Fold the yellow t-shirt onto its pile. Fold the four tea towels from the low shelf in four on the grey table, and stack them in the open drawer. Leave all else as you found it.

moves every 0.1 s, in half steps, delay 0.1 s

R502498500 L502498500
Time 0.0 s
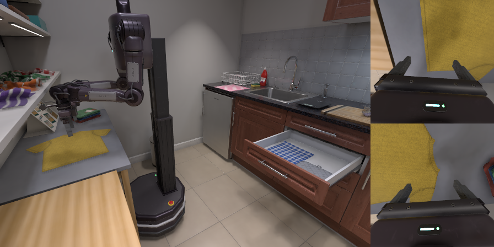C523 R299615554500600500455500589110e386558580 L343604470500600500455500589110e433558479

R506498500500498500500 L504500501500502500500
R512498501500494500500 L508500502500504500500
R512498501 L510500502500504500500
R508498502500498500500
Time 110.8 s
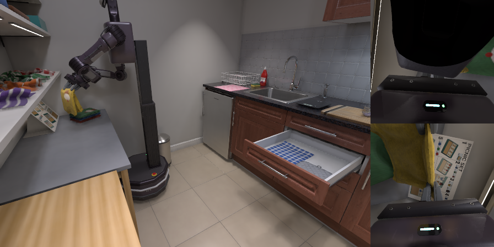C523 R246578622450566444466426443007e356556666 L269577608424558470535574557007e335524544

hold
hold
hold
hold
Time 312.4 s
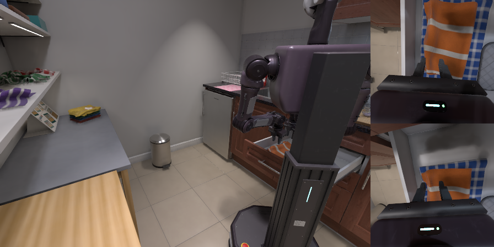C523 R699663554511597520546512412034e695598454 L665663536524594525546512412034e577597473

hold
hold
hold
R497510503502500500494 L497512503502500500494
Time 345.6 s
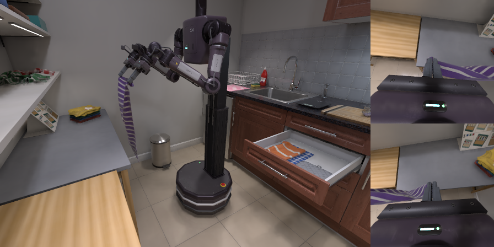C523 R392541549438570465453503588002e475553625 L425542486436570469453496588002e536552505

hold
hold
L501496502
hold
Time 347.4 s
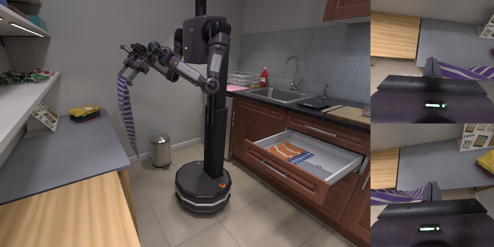C523 R390541548438570464453503588002e473553624 L423541485436570469453496588002e534552504

B534500500
B540500501
L504498501 B544500501
B546500500
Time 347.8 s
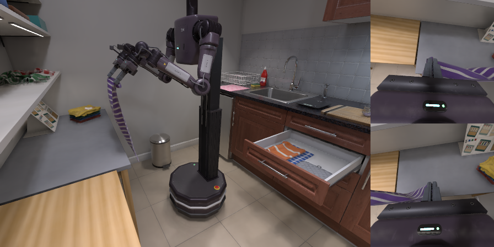C523 R374541540439570465453504588002e460553617 L408541477436571469453496588002e521552497

B547500500
B546500500
B545500501
B543500501
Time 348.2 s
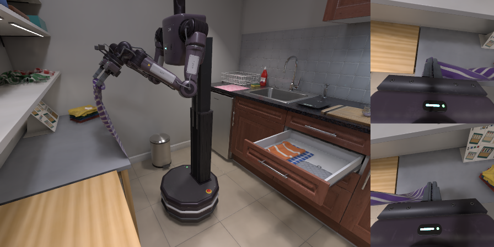C523 R356541530439570465453503588002e441553608 L389541467436571469453496588002e503552487

B538500500
B532500500
B526500500
B519500500
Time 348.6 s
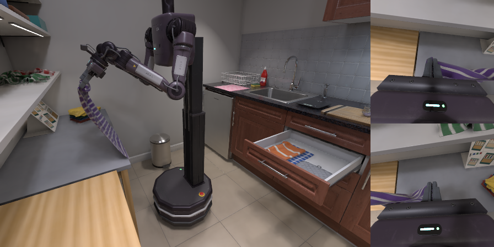C523 R341542522439571464453504588002e426553600 L375542459436571469453496588002e488552479

B511500500
hold
hold
B500500500
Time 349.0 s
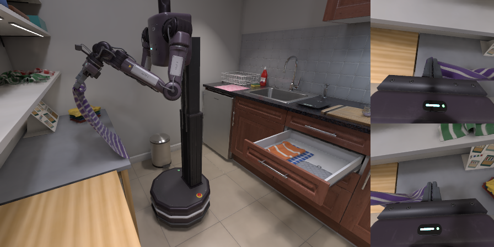C523 R338541520439571464453503588002e421553597 L372541457436571469453496588002e483552477

hold
hold
hold
hold
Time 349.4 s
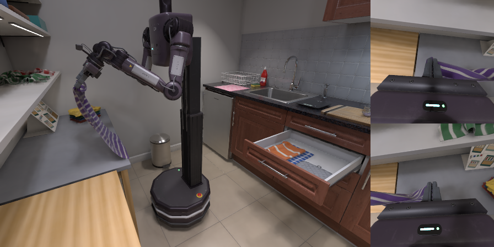C523 R338541520439570464453503588002e421553597 L372541457436571469453496588002e483552477

hold
hold
hold
hold
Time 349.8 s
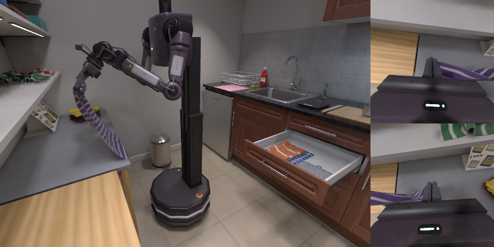C523 R338541520439570464453504588002e421553597 L372541457436570469453496588002e483552477

hold
hold
hold
hold
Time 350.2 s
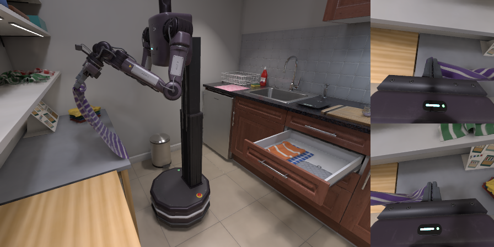C523 R338541520439570464453503588002e421553597 L371541457436571469453496588002e483552477

hold
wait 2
R500498502 L500498500
R493486504 L494488500
R486476505 L487476501
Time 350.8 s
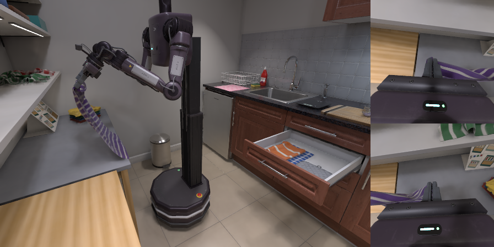C523 R338541520439570464453503588002e421553597 L371541457436570469453496588002e483552477

R482472506500502500500 L484470500500502500500
R482472506 L484474500
R490482506 L491482502
L500494500498500500500
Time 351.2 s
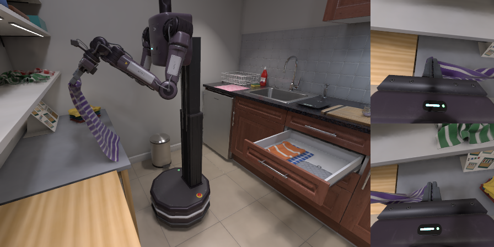C523 R334535521438571465454504589002e419552590 L367536457436571470454496589002e475551477

hold
L504498501
R502498500
hold
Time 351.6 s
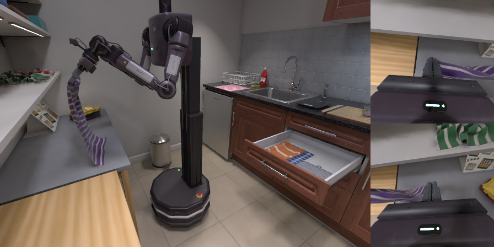C523 R334535522438570465454503589002e419552590 L367535457436571469454497589002e475550477

hold
hold
hold
hold
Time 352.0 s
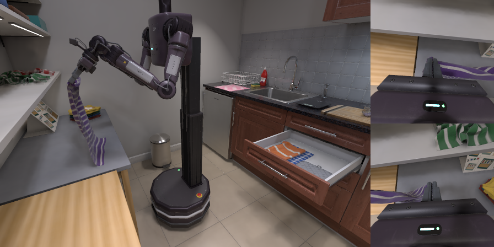C523 R333535521438571465454503589002e419552590 L367535457436571469454497589002e475550476

hold
hold
hold
hold
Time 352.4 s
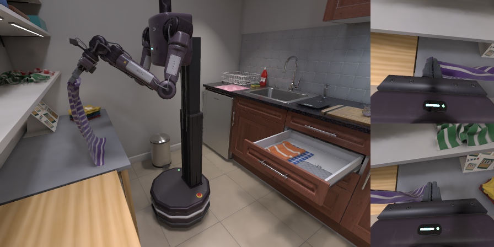C523 R334535522438571465454503589002e419552590 L367535457436571469454497589002e475550476

hold
hold
hold
hold
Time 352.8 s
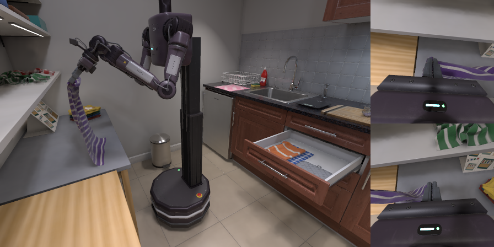C523 R334535521438571465454503589002e419552590 L367535457436571469454497589002e475550476

hold
hold
hold
hold
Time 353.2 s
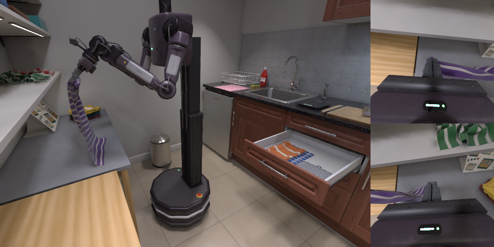C523 R334535521438571465454503589002e419552590 L367535457436571469454497589002e475550476

hold
hold
hold
R500504500500500502500 L500504500500500502500
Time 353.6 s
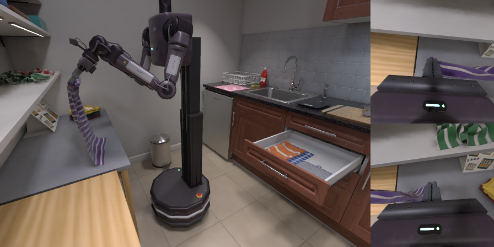C523 R334535521438571465454503589002e419552590 L367535457436571469454497589002e475550476

R494510499497502503500 L495510497
R490518498497502503500 L489518495499502504500
R487524495499502506500 L483522494496502507500
R482530491496502507500 L478530490496502507500
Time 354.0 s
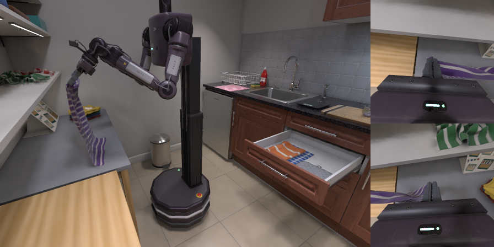C523 R332538521437569465454504589002e418552593 L366538456435569470455496589002e476551477

R478536490496502509500 L472536489496502509500
R476542490496502509500 L468540488496502509500
R472544489495502511500 L467542485495502511500
R470544486493502511500 L465544485495502511500
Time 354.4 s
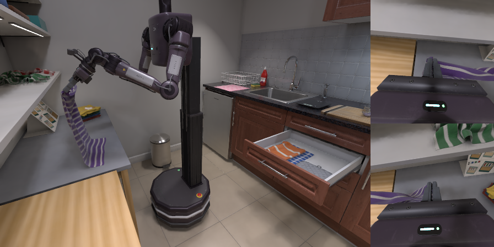C523 R327546519432564464456503590002e414550603 L359546453430564468456497590002e479551474

R470542488495504511500 L465544485495502511500
R470542488495504511500 L465542483495502511500
R469540486495502511500 L465542483495502511500
R469540486495502511500 L463540484495504511500
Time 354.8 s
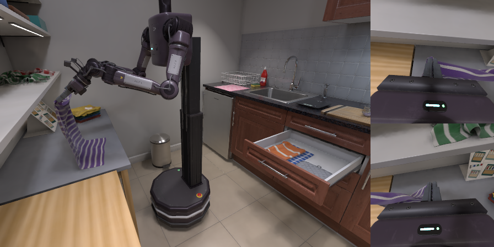C523 R319556515426557464458503591002e409547609 L350556449425557467457496590002e479550473

R469540486495504511500 L463540484495504511500
R469542486496502507500 L463540484496502507500
R469540486497502505500 L463540482497502505500
R469540484 L463540482
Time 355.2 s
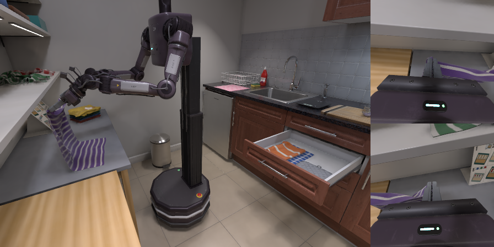C523 R311566512422550463459503591002e406546606 L341566445420550467459497591002e475549473

R469540484500502502500 L463540484499502504500
R467538485500502502500 L463538482
R467538485499502504500 L463538482500502502500
R467538483 L461538482500502502500
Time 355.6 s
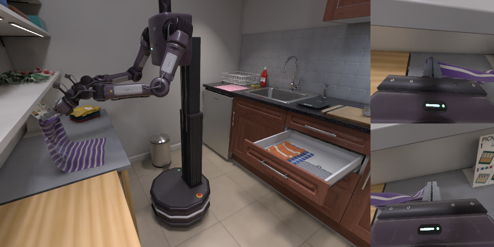C523 R303576508420548464461504592002e404545599 L332575441419548467461496592002e467546473

R465536483500502502500 L461538484499502504500
R467534485 L465534485
R470530486498500501500 L469530486
R476524490 L472524487500502502500
